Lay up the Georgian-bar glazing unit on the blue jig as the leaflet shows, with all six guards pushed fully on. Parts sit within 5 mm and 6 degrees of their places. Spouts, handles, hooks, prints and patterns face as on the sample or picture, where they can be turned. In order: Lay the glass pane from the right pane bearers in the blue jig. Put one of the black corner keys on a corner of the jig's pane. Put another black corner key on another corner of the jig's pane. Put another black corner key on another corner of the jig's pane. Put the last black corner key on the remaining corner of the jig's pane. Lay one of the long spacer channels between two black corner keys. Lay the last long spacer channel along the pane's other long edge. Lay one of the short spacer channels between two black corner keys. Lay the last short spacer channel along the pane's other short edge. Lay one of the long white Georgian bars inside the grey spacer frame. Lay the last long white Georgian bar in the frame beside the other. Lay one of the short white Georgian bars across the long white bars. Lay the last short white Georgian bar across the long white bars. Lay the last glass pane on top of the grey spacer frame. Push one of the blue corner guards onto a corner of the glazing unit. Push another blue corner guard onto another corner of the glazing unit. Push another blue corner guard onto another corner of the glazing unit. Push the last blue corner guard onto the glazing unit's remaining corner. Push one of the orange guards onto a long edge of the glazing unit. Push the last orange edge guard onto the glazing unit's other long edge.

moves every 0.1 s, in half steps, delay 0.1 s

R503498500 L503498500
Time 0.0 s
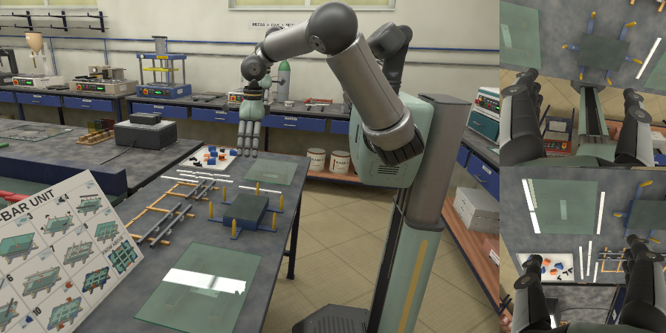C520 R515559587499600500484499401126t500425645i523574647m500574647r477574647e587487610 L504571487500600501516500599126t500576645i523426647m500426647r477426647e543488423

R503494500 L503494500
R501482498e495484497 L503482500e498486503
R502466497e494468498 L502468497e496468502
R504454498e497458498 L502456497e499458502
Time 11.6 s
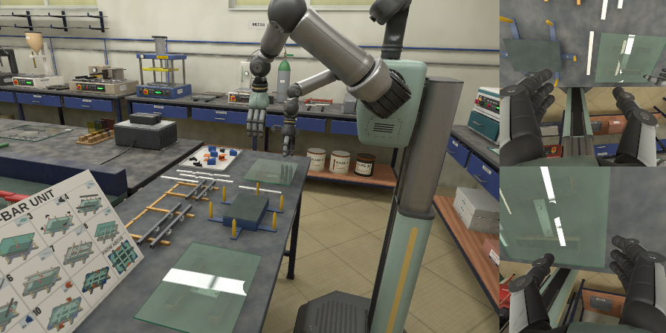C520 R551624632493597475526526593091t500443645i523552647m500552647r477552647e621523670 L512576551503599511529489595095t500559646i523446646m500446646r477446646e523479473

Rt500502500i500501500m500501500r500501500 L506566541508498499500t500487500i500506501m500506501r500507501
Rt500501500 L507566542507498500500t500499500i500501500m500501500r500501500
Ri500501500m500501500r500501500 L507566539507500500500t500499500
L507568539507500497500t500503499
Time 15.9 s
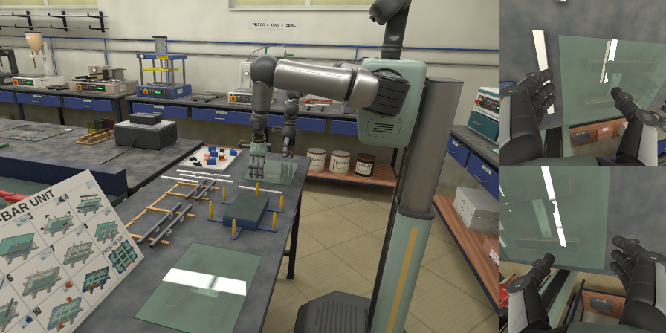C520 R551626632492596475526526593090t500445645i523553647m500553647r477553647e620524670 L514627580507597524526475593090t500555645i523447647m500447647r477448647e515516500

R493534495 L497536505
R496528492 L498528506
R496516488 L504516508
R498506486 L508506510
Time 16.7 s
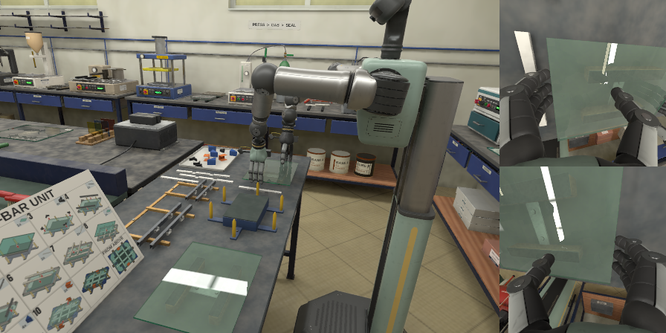C520 R548633629493597475526526593093t500445645i523556646m500556646r477556646e615525669 L514634584506597524526475593093t500555645i523444646m500444646r477444646e516522504

Ri500496501m500496501r500496501 L507498505i500504500m500504500r500504500
Ri500495501m500495501r500495501 L507498505
Ri500494501m500494501r500494501 Li500506501m500506501r500506501
Ri500493501m500493501r500493501 Lm500507501r500507501
R499494492m500492501r500492501 L507494505i500507501
R499488492i500492501r500492501 L507488505i500508501m500508501r500508501
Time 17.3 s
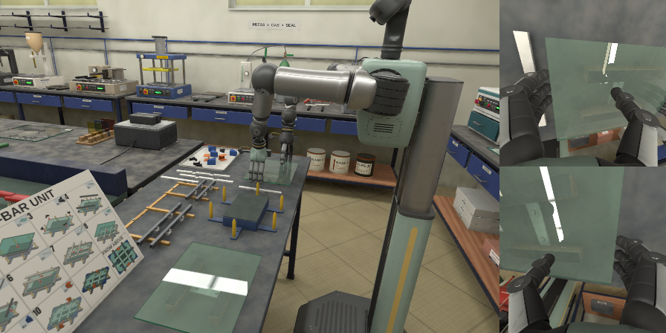C520 R548633629493597476527525593093t500445645i523556646m500556646r477556646e614525669 L514633584505597524526476594093t500555645i523444646m500444646r477444646e516521505

R497476490m500492501r500491501 L506476502i500508501m500508501r500508501
R495462487i500492501m500491501 L506462499i500509501m500509501r500509501
R493450478i500491500m500491500r500491500 L503450492r500509501
R490444469r500490500 L502444484i500509501m500509501r500509501
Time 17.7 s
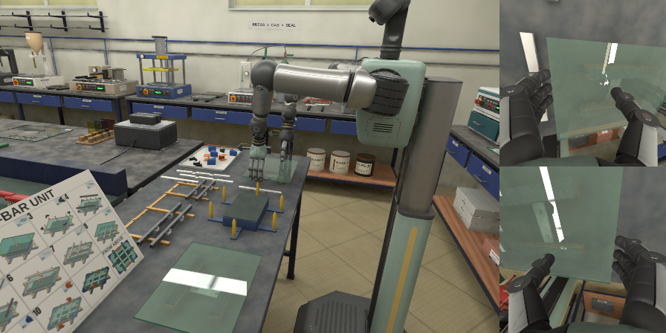C520 R548627628493597475527526593092t500445645i523555647m500555647r477555647e616523669 L514628582506597524526475593092t500555645i523445647m500445646r477445646e515517502

R483444454i500491500m500491500 L495444469m500509501r500509501
R479450436 L491452454r500510501
R473462420m500491501 L483462437i500509500m500509501
R470474408i500491501r500491501e435484481 L481474423e490474431
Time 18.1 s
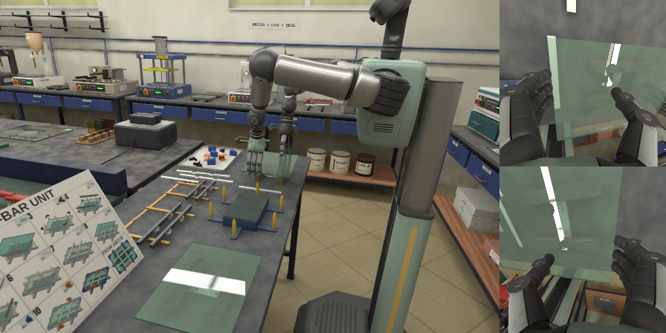C520 R546619620493597475527526593091t500445645i523554646m500554646r477554646e613521668 L511619574505597524526475593092t500555645i523446647m500446647r477445647e514511494

R467484401e427486475 L480486417i500509500m500510500e490482427
R466488395r500491501e420492468 L478490413r500510500e493488427
R469492395r500490501e418498464 L476492412e498488423
R468492397e418500460 L478492413e501494422
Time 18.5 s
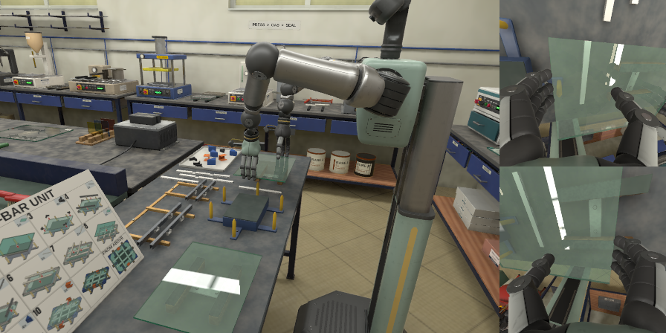C520 R539617598493597476527525593091t500445645i523554647m500554647r477554647e595518662 L504617552506597525525475593090t500555645i523447646m500447647r477447647e512506473

R467494394m500491501e417502451 L479494412e501512412
R467492394m500491500e416502446 L477494411e505518413
R467492394r500491500e419502441 L477494411e510522409
R467492394i500491500e423504436 L477492411r500509501e516518416
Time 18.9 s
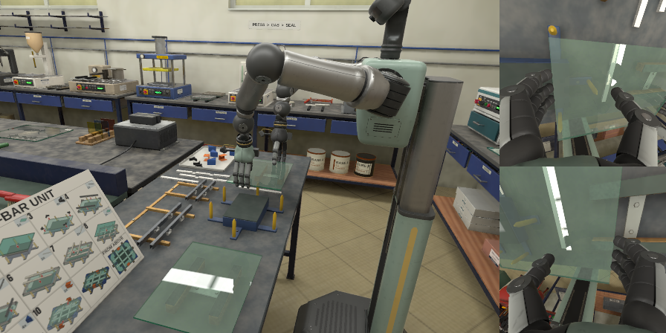C520 R533617578493597476527525593090t500445645i523553647m500553647r477553647e578518651 L498617532506597525525475593090t500555645i523447646m500447646r477447646e513509453

R468494397r500491500e428506432 L478494413e518522422
R468492397e431504427 L478494413e521522425
R468492397 L478494413i500507501m500508501e525518430
R469494398 L479494415e528520432
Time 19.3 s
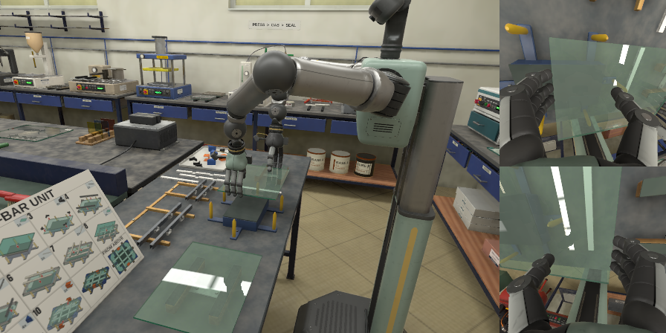C520 R527617557494597476527525593089t500445645i523552646m500552646r477552647e564519636 L492617512506597525525474593090t500555645i523447646m500447647r477447647e518513435

R468494399 L479494415500500500500e528520444
R470494403499500504500 L480496420
R473496413i500493501r500493501 L481500430
R479502429m500493501 L488504445
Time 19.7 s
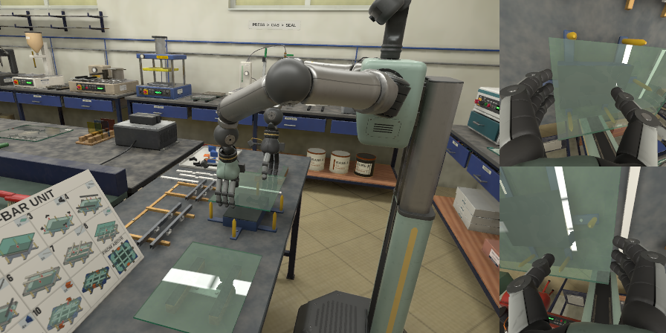C520 R521617540493597476527525593089t500445645i523552646m500552646r477552647e555520623 L487618494506597525525475593090t500555645i523447647m500447647r477447647e524515425

R484506447r500493500 L494504464e511520481
R488506465 L499506480m500508500
R493502478 L502506494r500509500
R496500488496498502500i500493500 L504502505
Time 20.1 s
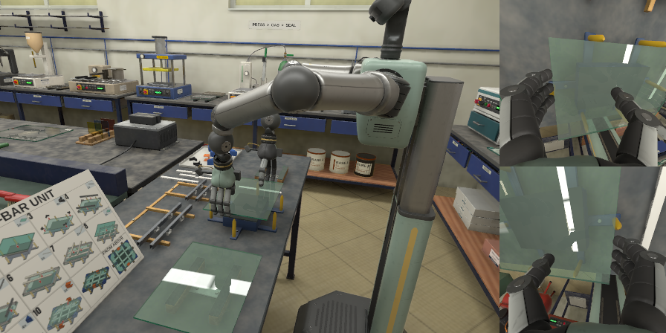C520 R518620531493597476527525593090t500445645i523553647m500553647r477553647e551523613 L485620486506597525526475593090t500555645i523447647m500447647r477447647e527518420

R499498492 L506498509
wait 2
Li500506500m500507500
Rm500493500
hold
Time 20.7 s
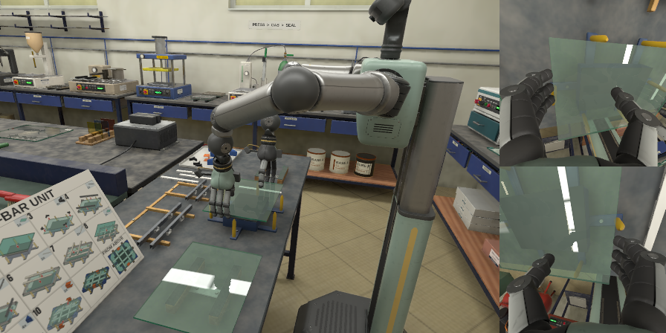C520 R518621531493597476526525593090t500445645i523553647m500553647r477553646e551524613 L485621485506597524526475593090t500555645i523447647m500447647r477447647e527519419

hold
hold
Lr500508500
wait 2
R501494496r500493501 L509494511i500506500
R502496497 L511496512
R502500497498498503500 L512502511
R502504494 L512506511
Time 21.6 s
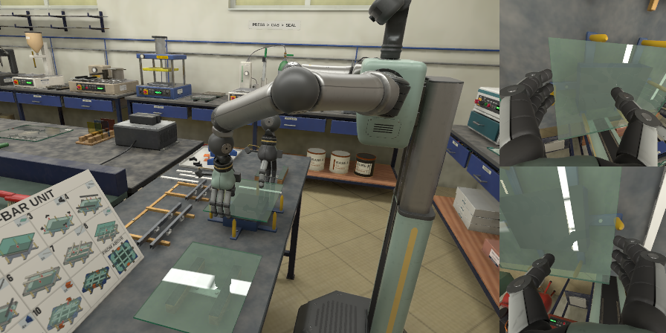C520 R519621531493597475526526593090t500445645i523553647m500553647r477553647e551524613 L485621486506597524526475593090t500555645i523447647m500447647r477447646e527519419

R502510494 L510510510
R499512494 L508512510m500507500
R497514493 L506516509
R497514493 L506516509r500508501
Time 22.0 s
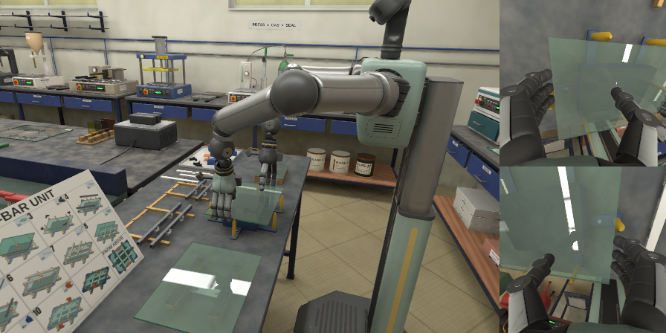C520 R519625532492597475526526593090t500445645i523553647m500553647r477553647e551526613 L486625486506597525526475593090t500555645i523447646m500447646r477447646e527520420

R500514493m500492500r500492500 L509516509
R500514493 L509514509
R499510494 L506510509i500506500m500507501
R497504493 L508506510
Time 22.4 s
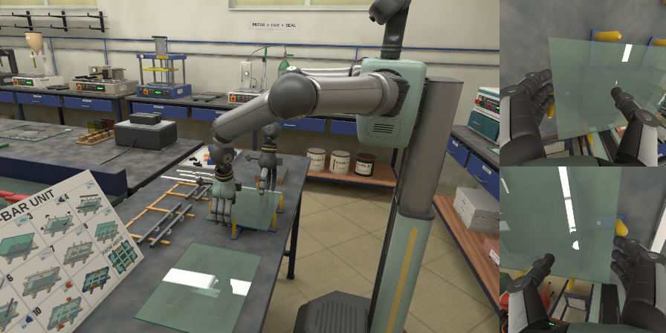C520 R519630531493597475526526593089t500445645i523553647m500552646r477552647e551530612 L486630486506597525525475593090t500555645i523447646m500447646r477447647e526523421

Rm500493500r500493500 L508500510i500505500
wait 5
R499494494r500494501 L507496507i500506501r500508500
Rm500494501 L505496506
R500494497 L505494503
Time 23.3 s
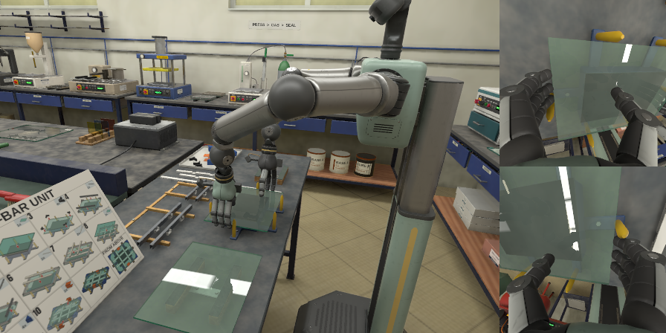C520 R519630531492597475526526593089t500445645i523553647m500552646r477553646e551530612 L486631486506597524526475593090t500555645i523447646m500447647r477447647e525523421

R502494501 L503494500
R502494504 L502496494m500506500
R505494506i500495500 L501496491
R505492511i500497500m500497500r500497500 L501492488i500502500m500503500r500504500
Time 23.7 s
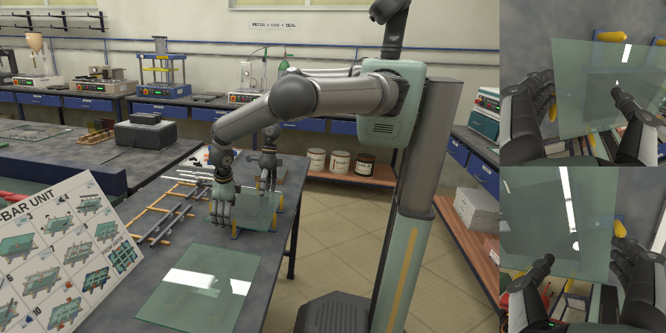C520 R519630532492596475525526593087t500445645i523550647m500550647r477550647e551530614 L485630484506597525526474593087t500555645i523451647m500451647r477451647e526523420

R505488513i500499500m500499500r500499499 L500488486i500498500m500501500r500501500
R508478513i500503500m500504500r500504499 L499476487i500496500m500496500r500496500
R506464512i500505500m500505500r500505500 L499462492t500497500i500501499m500501499r500502500
R504454508 L501450496t500493500i500506499m500505500r500506500
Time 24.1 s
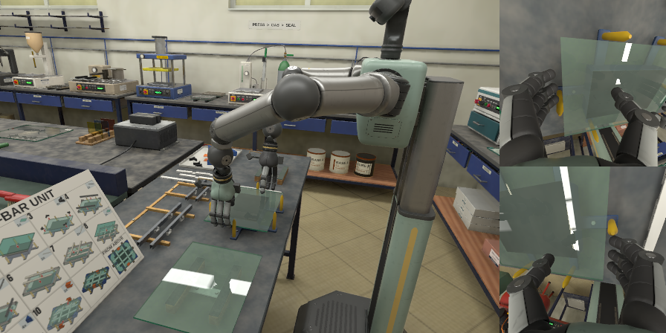C520 R520626534492596474525527593087t500445645i523549647m500550647r477549647e552527617 L485627481506597525526474593086t500555645i523450647m500451647r477452647e528521418

R503450507i500503500 L502448497t500490500i500509500m500510500r500510500
R503458502r500501500 L503456500t500488500i500510500m500511500r500511500
R502470501 L502468501t500489500i500511500m500512500r500512500
R502484501 L502482501t500492500i500512500m500512500r500512500
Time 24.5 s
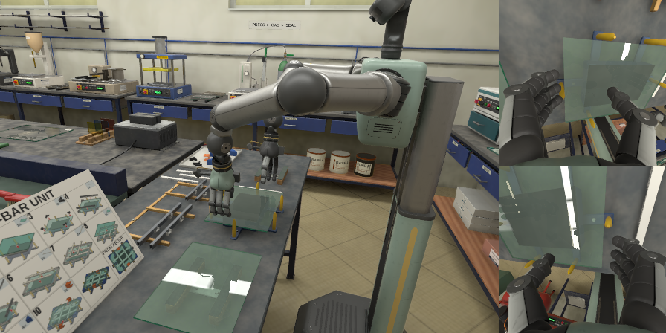C520 R521618535492596475525527593089t500445645i523552647m500552647r477552647e553522618 L485618481506597525526474593069t500547645i523458647m500460647r477461647e530519416

Lt500493500i500512500m500510500r500505500
Lt500491500i500505500m500505500r500505500
Lt500489500i500505500m500504500r500504500
Lt500497500i500502500
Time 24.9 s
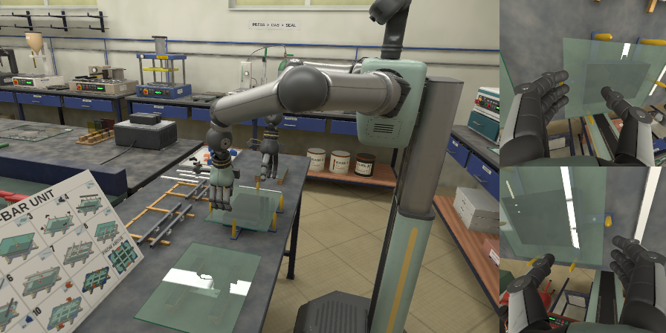C520 R520616535492596475525527593089t500445645i523553647m500552647r477552647e553521618 L484616481506597525525474593048t500537645i523470647m500472647r477470647e530518416

Lt500490498i500508499m500508499r500508499
R503500502 L502498504t500498500i500502500m500501500r500501500
R504500505 L504498505i500501500
L504498505t500499501i500498500m500497500r500497500
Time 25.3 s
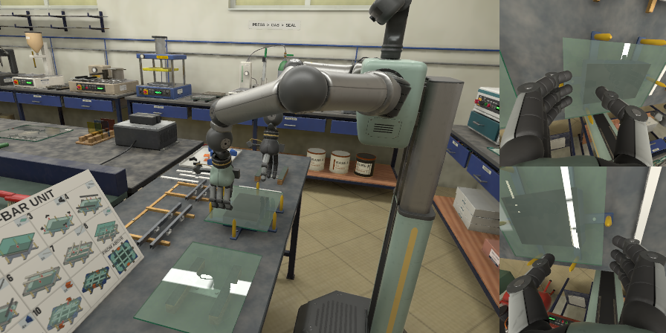C520 R520616536492596475525527593089t500445645i523553647m500552647r477552647e553521619 L484616481506597525526474593036t500529644i523475646m500476647r477476646e530518416

hold
hold
hold
B502499498
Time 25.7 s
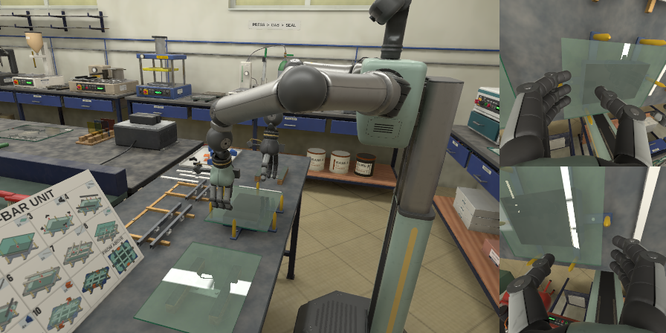C520 R521616536492596475525527593089t500445645i523553647m500552647r477552647e553521619 L485616481506597525526474593037t500528645i523474646m500474647r477474646e530518416

B507498493
B515496485
B524495476
B532493469
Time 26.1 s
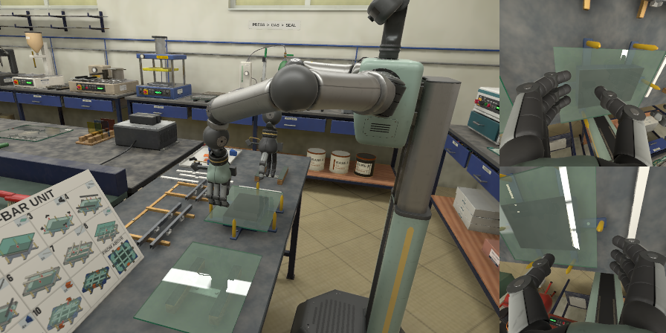C520 R518616541491596475528526592089t500445645i523553647m500552647r477552647e553521622 L480616488507596525528474592037t500528645i523474646m500474647r477474646e525518420

B539491462
B543489458
B548488453
B550488451
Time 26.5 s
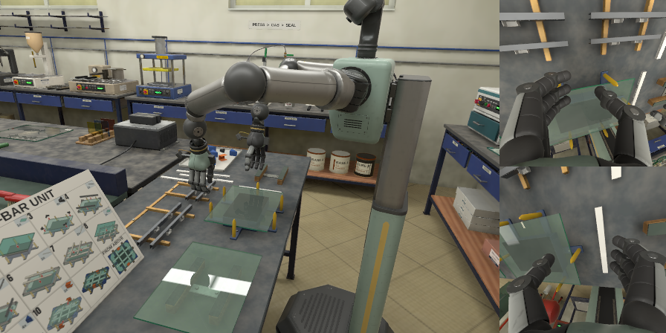C520 R503616569488596476541527587089t500445645i523553647m500552647r477552647e550521645 L459616521510597524541474587037t500528645i523474646m500474647r477474646e492518449

B551488450
B551487449
B548488452
B545489455
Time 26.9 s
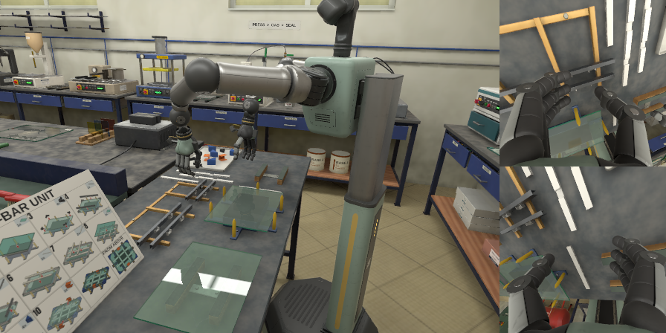C520 R493616600484596478553527580089t500445645i523553647m500552647r477552647e551521669 L441616560514597522554474580037t500528645i523474646m500474647r477474646e464518484

R507496497 B541490460
B536492465
B528494472
B520495479
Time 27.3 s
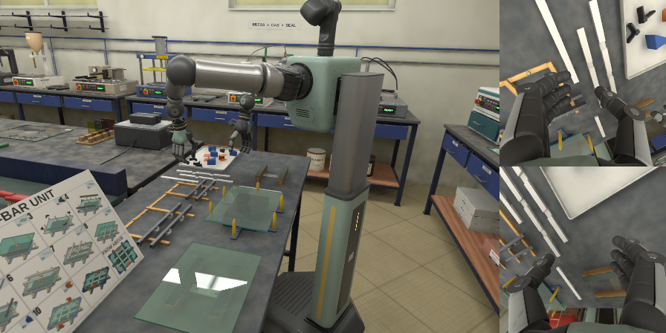C520 R488616624482596480562527574089t500445645i523553647m500552647r477552647e553521685 L433616589516597520562474574037t500528645i523474646m500474647r477474646e447518510

B512497488
hold
hold
hold
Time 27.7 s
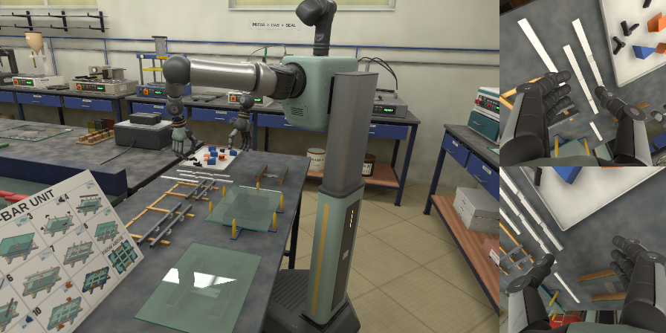C520 R488616628482596481563527573089t500445645i523553647m500552647r477552647e554521688 L432616594516597520564474573037t500528645i523474646m500474647r477474646e444518515

hold
hold
hold
hold
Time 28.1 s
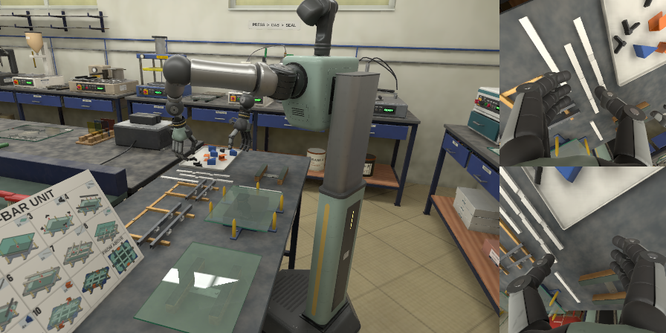C520 R488616628482596481563527573089t500445645i523553647m500552647r477552647e554521688 L432616595517597520564474573037t500528645i523474646m500474647r477474646e444518516

hold
hold
R513494509500506497500 L504496505498492499500
R527492524500512497500 L504496512495480497500
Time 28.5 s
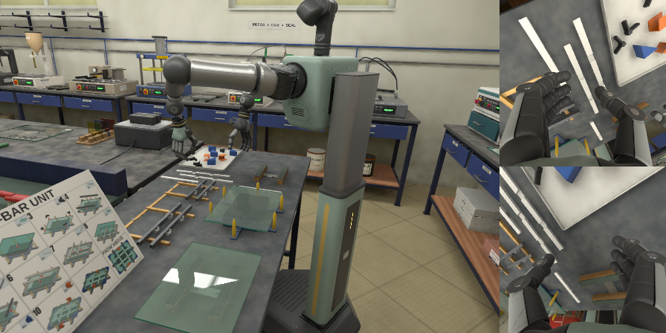C520 R488616628482596481564526572089t500445645i523553647m500552647r477552647e554521688 L432616594516597520563474573037t500528645i523474646m500474647r477474646e444518516

R548488543499524494500 L504496522492462494500
R569484561498534489500 L505496531489444492500
R586480576498544486500 L505496538487430491500
R596482582498550486500 L504498542484420491500
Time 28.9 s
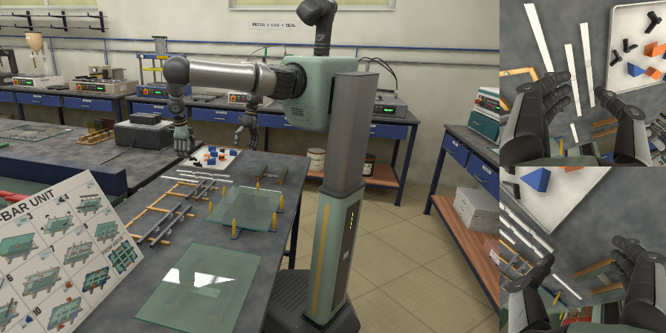C520 R502613641484597484582522553089t500445645i523553647m500552647r477552647e568519698 L432616601515597519527478594037t500528645i523474646m500474647r477474646e443519522

R598484586499550487500 L504500542483416490500
R597488585500550486500e598486535 L504502542485416490500e494506554
R598492586500552486500e602488528 L503504544487414491500
R597494585500550486500e602496523 L503504544487416491500
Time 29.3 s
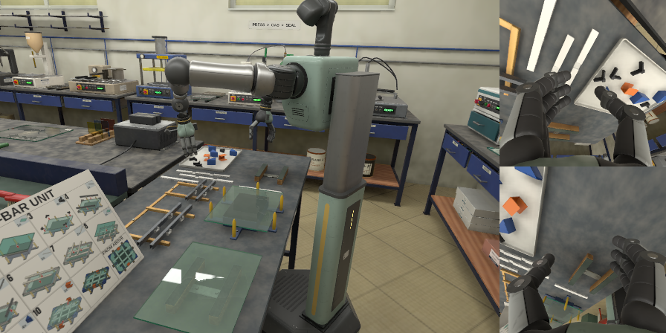C520 R523610660488599489598513518089t500445645i523553647m500552647r477552647e591517706 L432616610512598516464490593037t500528645i523474646m500474647r477474646e442521532

R598496586501552488500e609500516 L503506544487414491500
R598500586502552490500e609502508 L503506544487414494500
R599504585504550488500e602508501 L506510541487414494500
R598504586504552488500e595496494 L503508544487412494500
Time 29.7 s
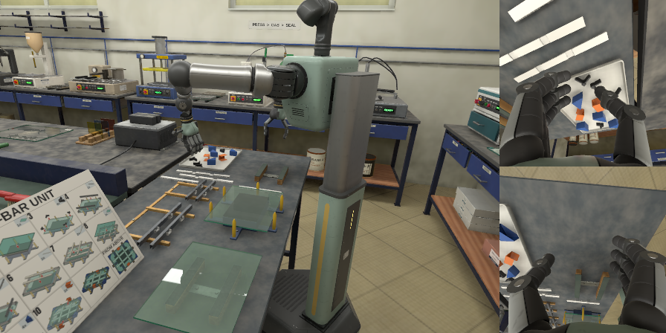C520 R542610677492599492598506483089t500445645i523553647m500552647r477552647e610518709 L432618619509599513420500559037t500528645i523474646m500474646r477474646e441523540

R598508586504552491500e595494486 L503512544490414493500
R593510583506550492500e588504483 L504512542492414494500
R585512574506546492500e573514483 L504514540489414495500
R571512562505538493500e555514485 L503512541491414496500e512512560
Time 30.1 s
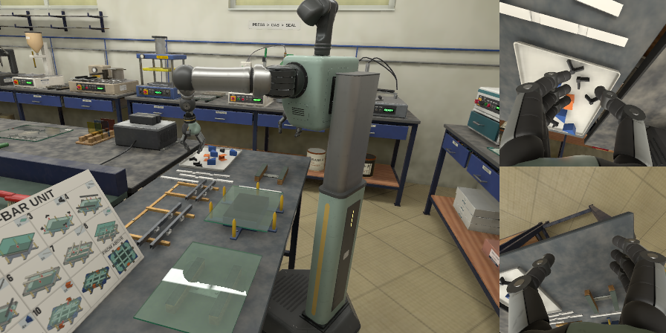C520 R563612696497600497585501447089t500445645i523553647m500552647r477552647e632518706 L432621629507599511400507498037t500528645i523474646m500474646r477474646e442527551

R554512545503528495500 L502516543491412496500e517510563
R532506527502518497500 L499516543492414497500e520518558
R516502512 L501520540492412497500e521514564
L501518540494414498500e523514561
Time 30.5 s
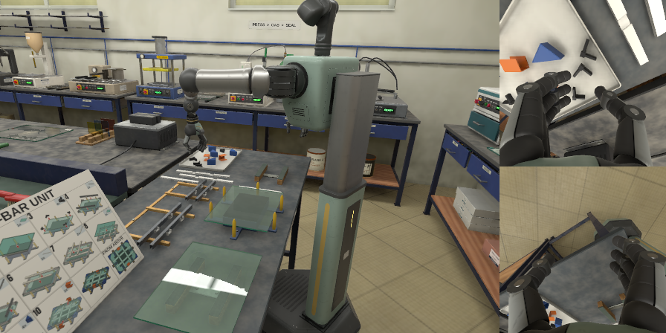C520 R573615706499600499573500432089t500445645i523553647m500552647r477552647e643521702 L432625640504600507429508430037t500528645i523474646m500474647r477474646e447531567

L503518541496414499500e525520562
L504522540496412499500e529516562
R500498497 L502522538496416499500e535518561
L502526536496422499500e539528562
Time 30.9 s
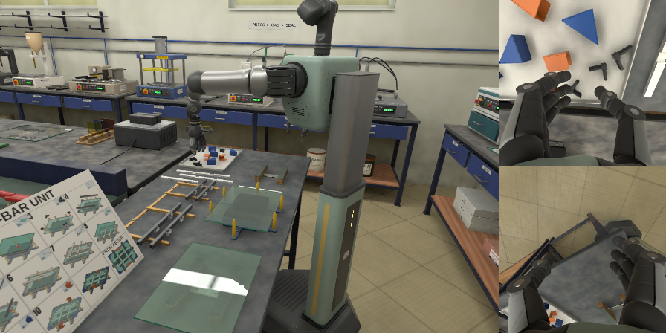C520 R573615706500600499573500432089t500445645i523553647m500552647r477552647e643521702 L432630649501600505486505401037t500528645i523474646m500474647r477474646e453535580

L502524528497438500500
L503520520499454502500
L501514508499472502500
L500510500500488500500
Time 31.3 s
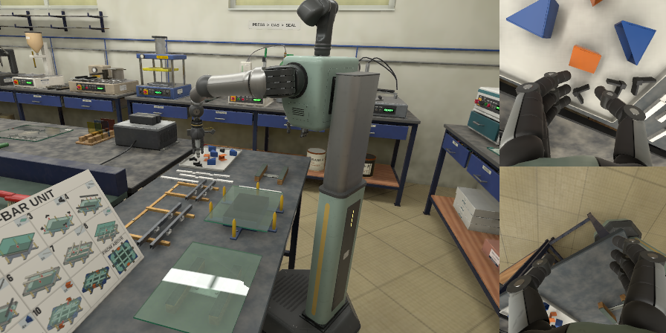C520 R573615706500600499573500432089t500445645i523553647m500552647r477552647e643521702 L432635655499600503522503403037t500528645i523474646m500474647r477474646e459540588

hold
hold
hold
L502498497
hold
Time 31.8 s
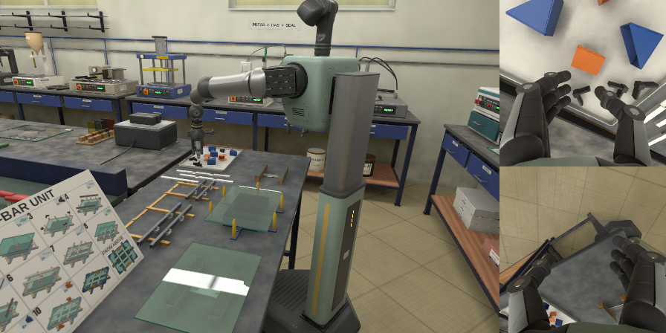C520 R573615706500600499573500432089t500445645i523553647m500552647r477552647e643521702 L432635655499600503523504403037t500528645i523474646m500474647r477474646e459540588

R496498495 L500498493
L499498492
hold
R501496496
hold
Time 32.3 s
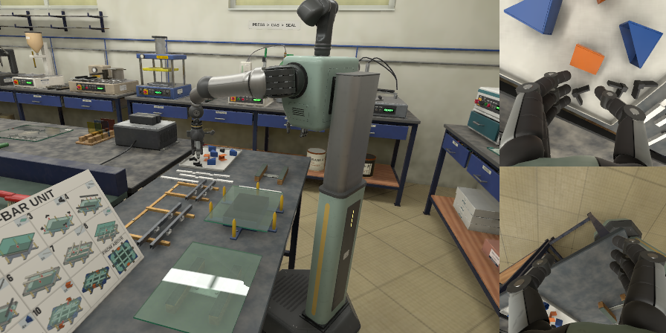C520 R572615706500600499573500432089t500445645i523553647m500552647r477552647e642521703 L432635654499600503523504403037t500528645i523474646m500474647r477474646e459540588

hold
R500498497
hold
hold
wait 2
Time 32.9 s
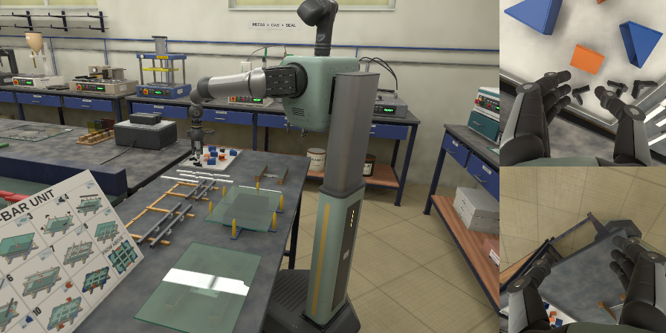C520 R573615706500600499573500432089t500445645i523553647m500552647r477552647e642521703 L432635654499600503523504403037t500528645i523474646m500474646r477474646e459540588

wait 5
L501500496
hold
L498502496
L495502497500500503500
L497504498
